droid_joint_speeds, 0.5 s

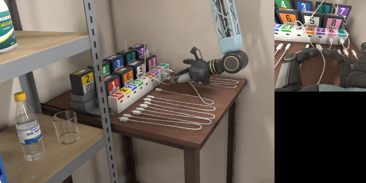R joints 42 90 -3 107 -33 -87 80, 598 -322 48, 93 -13 -34, -12 -99 4, 7, tips 0 -15 156, 30 125 156, 0 15 164, -30 126 155. Torso joints 821. Base. Camera 191 822 484, 43 -82 -37, -90 -43 -9

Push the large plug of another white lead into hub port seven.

[0.03, 0.12, 0.19, -0.11, 0.25, -0.14, -0.09, 1.00, 0.000, 0.000, 0.000, 0.000, 0.000, 0.000, 0.000, 0.000, 0.000, 0.000, 0.000, 0.000, 0.000, 0.000, 0.000, 0.000]
